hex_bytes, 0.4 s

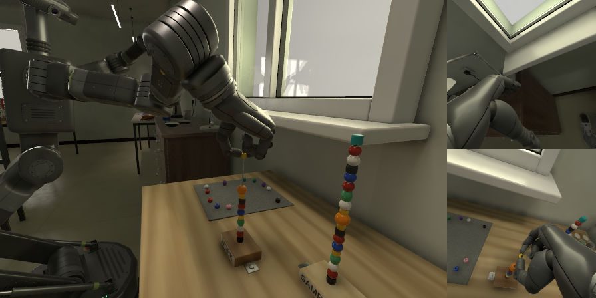R 41 112 364, -4 95 32, 99 0 11, 1, tips 17 34 106, 19 57 108, 7 44 67, -10 42 59, -22 40 53. L -248 -47 1021, 0 100 0, -74 0 -67, 96, tips 15 12 123, 21 -106 124, 4 -106 125, -13 -107 122, -28 -104 102. Camera 315, 0 25 97, 100 -2 0

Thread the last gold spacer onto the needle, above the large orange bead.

749808A077F880A7FEFFF800800800800800800800800800800800800800800800800800800800800800000800800800800800800800800800800800800800800800
